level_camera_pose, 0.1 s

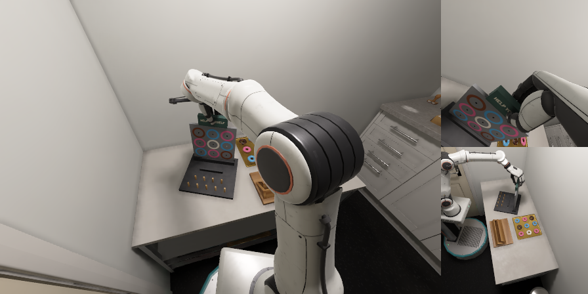R -37 462 668, 18 98 11, 9 -13 99, 18, tips 21 46 176, 30 86 178, 6 85 177, -18 84 172, -39 83 155. Base. Head 8 45. Camera 799, 0 70 71, 100 0 0
R491615417518598511509487599018t500500500i500500500m500500500r500500500l500500500 B500500500 E500500

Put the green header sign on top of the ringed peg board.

R491618417519598510510488599003t502513496i500491497m500497499r500499500
